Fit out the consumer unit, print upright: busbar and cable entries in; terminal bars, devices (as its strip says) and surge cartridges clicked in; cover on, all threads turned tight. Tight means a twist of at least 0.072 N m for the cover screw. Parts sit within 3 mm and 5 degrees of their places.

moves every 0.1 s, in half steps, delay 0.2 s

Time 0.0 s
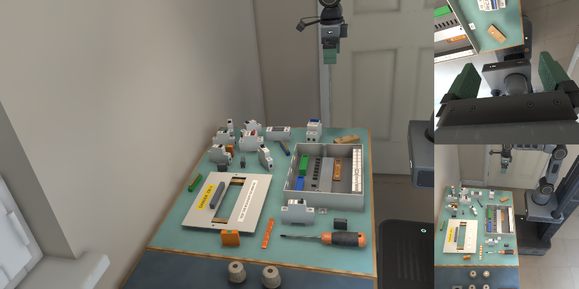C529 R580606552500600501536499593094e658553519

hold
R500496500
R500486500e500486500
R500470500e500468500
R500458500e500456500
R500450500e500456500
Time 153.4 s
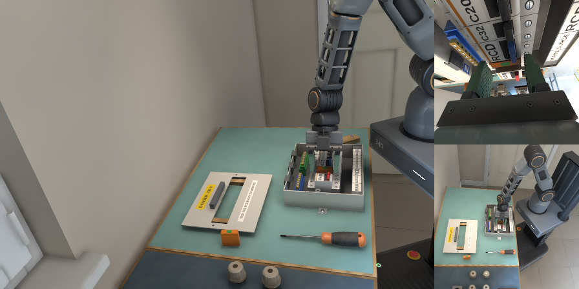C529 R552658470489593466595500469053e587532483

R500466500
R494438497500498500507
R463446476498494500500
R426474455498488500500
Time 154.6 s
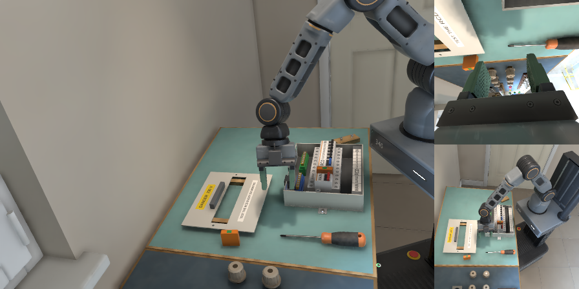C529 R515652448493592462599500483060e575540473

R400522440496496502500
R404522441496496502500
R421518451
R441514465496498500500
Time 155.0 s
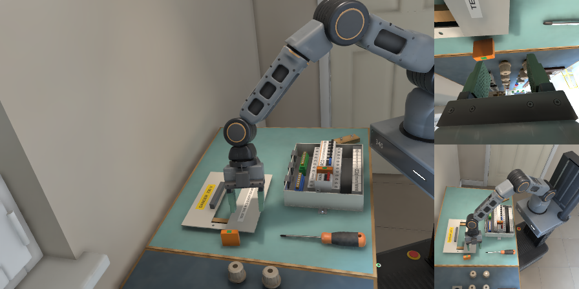C529 R493656435495591459599500487060e563555467

R468508482
R489504493498500502500
hold
hold
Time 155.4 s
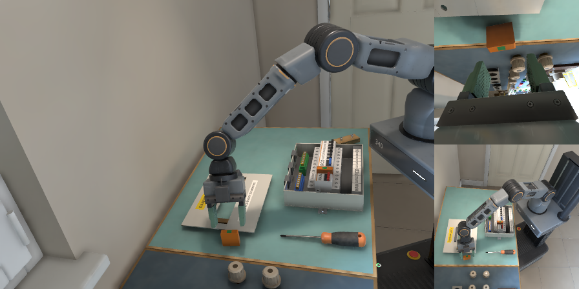C529 R483659428496591458599499488060e556569463

R496516499500504500500
R492530497500506500500
R494536497
R498530498
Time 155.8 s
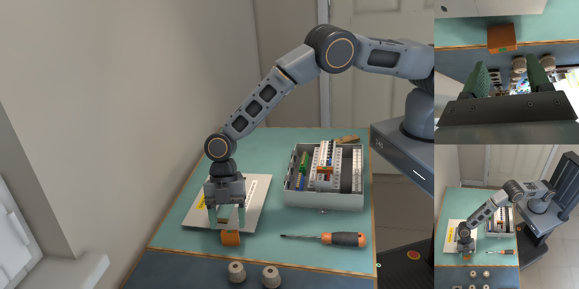C529 R483661428494591458599500486060e556569463

R500518500
hold
hold
R500498500500500500460
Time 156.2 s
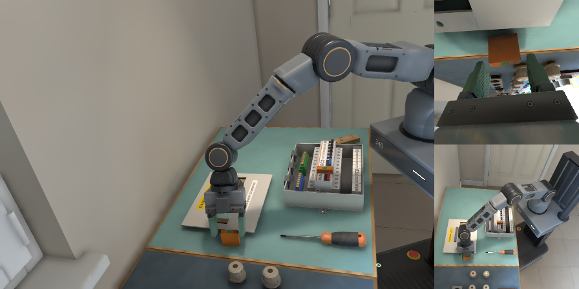C529 R482666428494591458599500485060e554574462

R500498500500500500460
R500500500500500500460
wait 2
R500500500500500500460
R500500500500500500460
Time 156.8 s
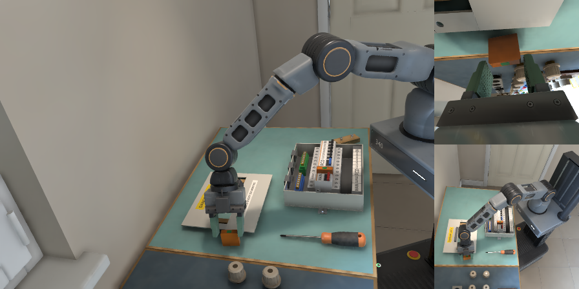C529 R482666428494591458599500485047e554574462

R500500500500500500490
R500500500500500500490
R500500500500500500490
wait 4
R511476507500488500500
R526456515500470500500
R545454525500448500500
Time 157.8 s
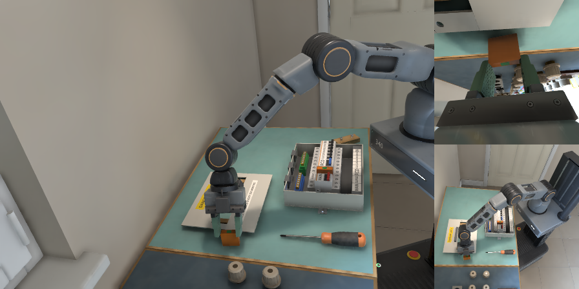C529 R482666428494591458599500486043e554574462

R560466531500432500500
R567472536500424498500
R567474538500420498500
R567476540500420500500
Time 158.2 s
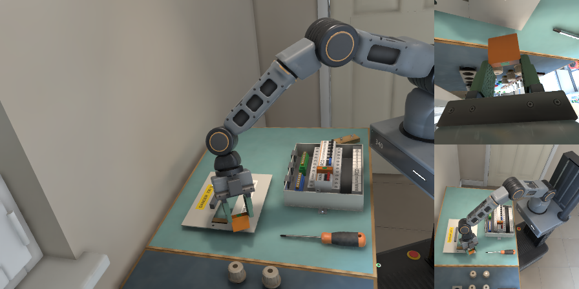C529 R492657433510591459597501526043e557566465

R567478540500422500500
R569478540500422500500
R567480540500420498500
R568480542502420498500
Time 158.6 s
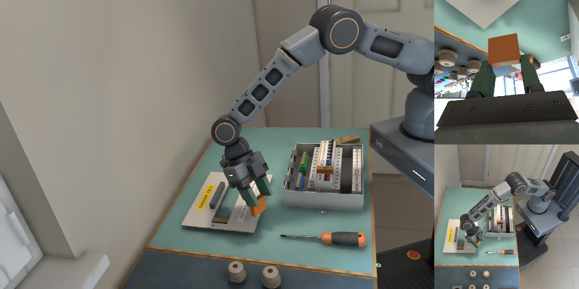C529 R507652441531591471567501574043e560560467

R566480542502422500500
R564482543500422500500
R564484545500420500500
R564484543502420500500
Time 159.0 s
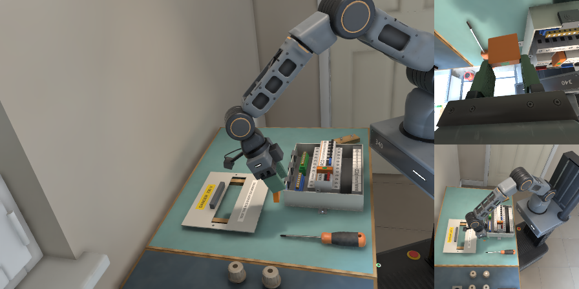C529 R521648450542591493515500599043e565552466

R564482543502420500500
R562484545500422500500
R560486545500422500500
R562488543502422500500
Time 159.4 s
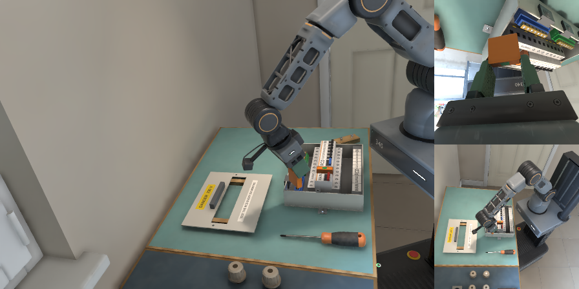C529 R534644459538591517459500591043e574542465

R561490541502422500500
R559500539500424500500
R553514536500432500500
R531538522502460500500
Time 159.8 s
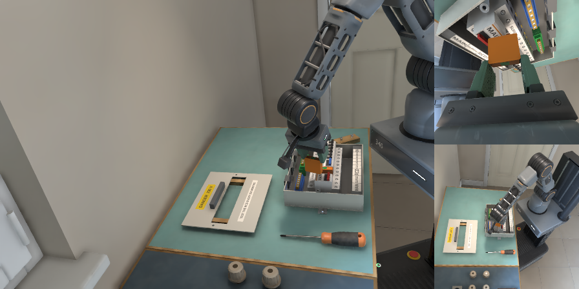C529 R547642468523591536415500553043e586533466

R511552509
R500538500
R500514498498500500500
hold
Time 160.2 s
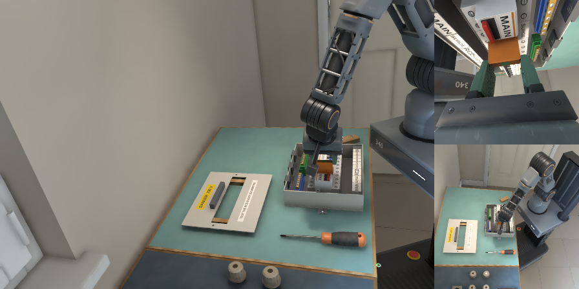C529 R553650472513590541405500531043e589532465

hold
R496506500
R496512500502500500500
R498518500
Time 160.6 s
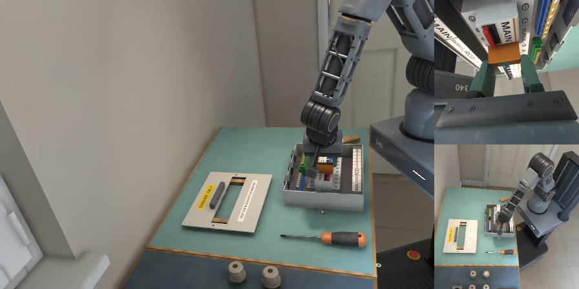C529 R553651472513591540405500531043e587532465

R500522500
R500524500
R500524500
R500518500
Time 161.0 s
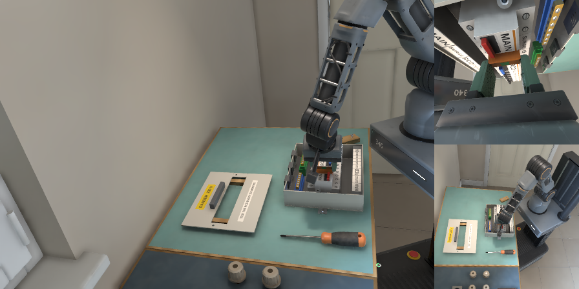C529 R553655472513590541405500531043e584535464

R500512500
R498514500
R498518500
hold
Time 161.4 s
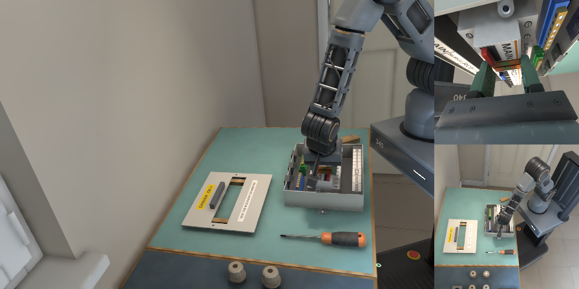C529 R553657472513590541405500531043e582536463

hold
R498508500
R498498500
R498494500
hold
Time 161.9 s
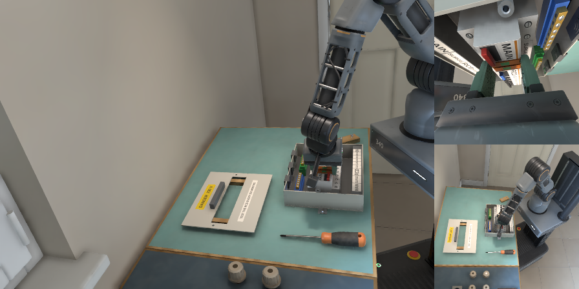C529 R553657472513590541405500531043e582536463

hold
R498494500500500500510
hold
hold
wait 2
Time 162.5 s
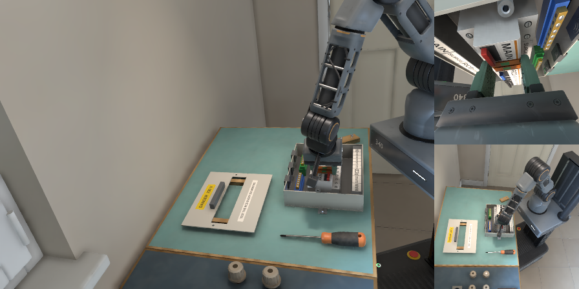C529 R553657472513590541405500531044e582536463

hold
R496466500
R484438502498500500479
R440454503490502503500
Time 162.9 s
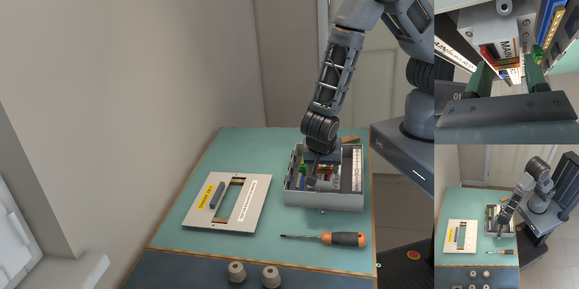C529 R553657472513590541405500531053e582536463

R394492507483504506500
R368516508479502507500
R370524508479500507500
R372526506479500509500
